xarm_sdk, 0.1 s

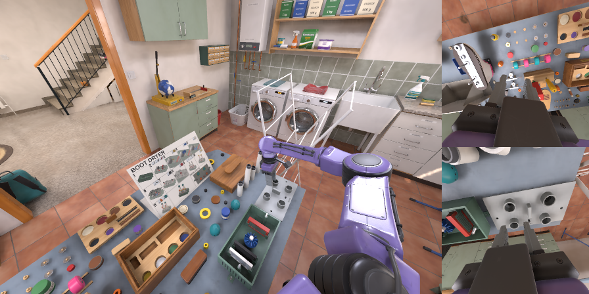R 450 -530 144, -24 -10 -97, 41 -91 0, 36. L 514 530 368, 0 0 -100, 0 -100 0, 38. Base. Camera 125 -43 745, 69 -41 -59, -50 -86 0
right.set_servo_cartesian([449.9, -529.9, 144.2, -179.9, 14.9, 24.0])
right.set_gripper_position(321)
left.set_servo_cartesian([514.2, 530.4, 368.2, 179.8, 0.1, -0.1])
left.set_gripper_position(341)
base.move(0.0, 0.0, 0.0)

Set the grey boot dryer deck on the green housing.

right.set_servo_cartesian([443.7, -564.5, 112.1, -179.9, 14.9, 23.5])
left.set_servo_cartesian([514.5, 529.7, 368.3, 179.8, 0.1, -0.1])
base.move(-0.1, 0.0, 0.0)
